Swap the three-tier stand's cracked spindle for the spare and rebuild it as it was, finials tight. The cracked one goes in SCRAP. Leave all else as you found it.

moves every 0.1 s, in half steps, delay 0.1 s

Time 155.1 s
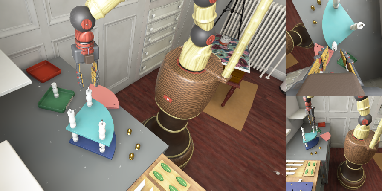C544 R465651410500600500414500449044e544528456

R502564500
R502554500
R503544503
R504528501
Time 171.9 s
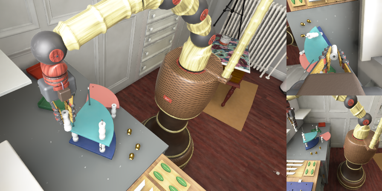C544 R456649357500600501427501432022e532553427

R506608468
R506608468500496502500
R504606468498496501500
R506604468498496501500
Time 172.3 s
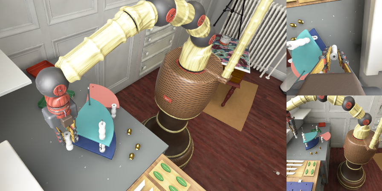C544 R457669351501600501428501431022e529565420

R505604472498496500500
R504598476
R504588484
R502570492
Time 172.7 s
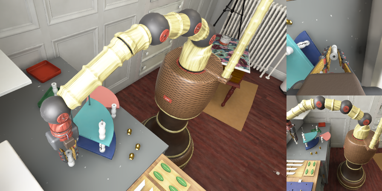C544 R457692344501600501430502429022e526580414

R502552500
R501532504
R501520504
hold
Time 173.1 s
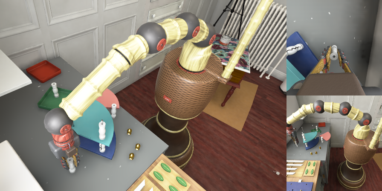C544 R458703343501600500430501429022e525588412

hold
hold
hold
hold
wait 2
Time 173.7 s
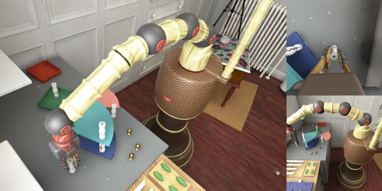C544 R457704343501600500430501429022e524589412

R501496504
hold
hold
R501496504500500502523
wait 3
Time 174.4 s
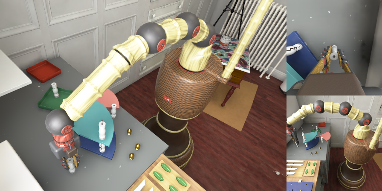C544 R457704343500600500430500429022e525588412

hold
hold
hold
hold
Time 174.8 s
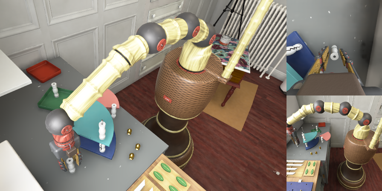C544 R457704343500600500430500429045e525588412

hold
hold
hold
hold
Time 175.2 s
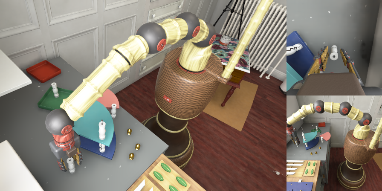C544 R457704343500600500430500429046e525588412

hold
R501486502
R501474502
R500450502
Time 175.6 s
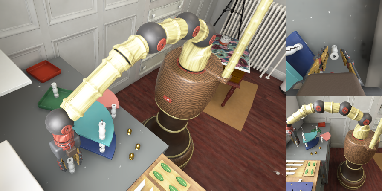C544 R457703343500600500430500429046e525588412

R501430504
R505404505
R510392511500498498500
R519386517
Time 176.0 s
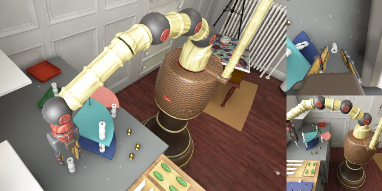C544 R458688344500600500430500429046e526580414

R524386522
R529388523
R531388526
R533394526
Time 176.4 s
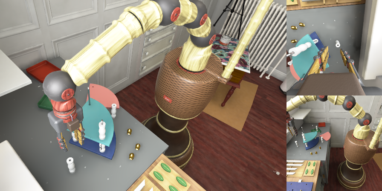C544 R462666347500600500430500428046e532563419

R532402528
R534420531
R538440532500498500500
R543466537
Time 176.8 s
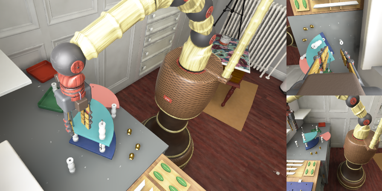C544 R469648352500600500430500428046e539549425

R548484540
R555494546502498499500
R559492547
R553496544
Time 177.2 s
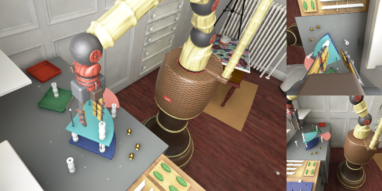C544 R479646360500600500432500427046e546539432

R541500535
R522510520
R508512508
R501510504
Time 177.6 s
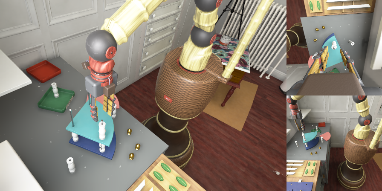C544 R486646366499600500432500427046e552533437

R499502504500498500500
R501496504
hold
hold
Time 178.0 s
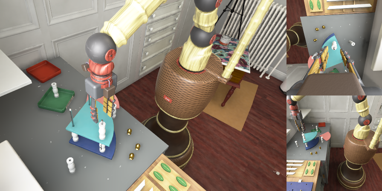C544 R486648366500600501432500426046e551533437

hold
hold
hold
R499504504
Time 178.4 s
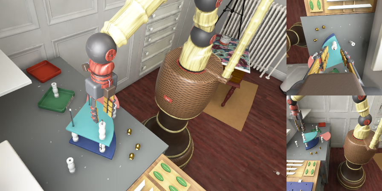C544 R486648366500600501432500426046e551533436

R500516502
R500536502
R500552502
R500562502
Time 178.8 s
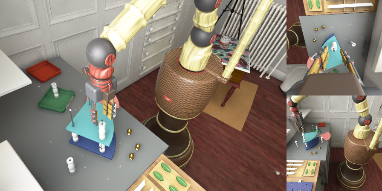C544 R486653366500600501432501426046e550534435

R501562504
R501554504
R501542504
R500528502
